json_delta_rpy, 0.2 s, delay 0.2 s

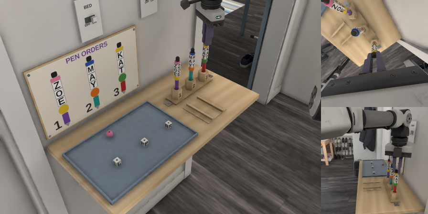R 697 -113 172, 0 0 -100, 90 -44 0, 12. Camera 170 684 670, 52 -56 -65, -73 -68 -1

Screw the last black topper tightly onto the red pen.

{"arm": {"grip": 0.22}}
